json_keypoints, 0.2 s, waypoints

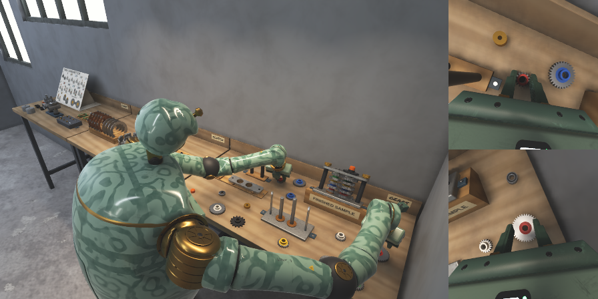R 722 -298 916, 49 10 -86, 21 -98 0, 40. L 704 205 872, 42 26 -87, 53 -85 0, 27. Base. Camera -52 -618 1648, 42 76 -49, 87 -49 -2
{"right": {"points": [662.8, -310.4, 1020.2, 715.6, -268.9, 916.3, 728.1, -327.6, 916.6]}, "left": {"points": [654.5, 173.3, 976.9, 716.8, 184.9, 872.3, 691.7, 224.9, 872.4]}, "base": [0.0, 0.0, 0.000]}

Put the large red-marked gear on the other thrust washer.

{"right": {"points": [662.8, -310.5, 1020.2, 715.5, -269.0, 916.3, 728.1, -327.7, 916.6]}, "left": {"points": [654.3, 173.0, 977.0, 720.2, 179.0, 872.4, 688.1, 230.1, 872.6]}, "base": [-0.1, -0.1, 0.000]}
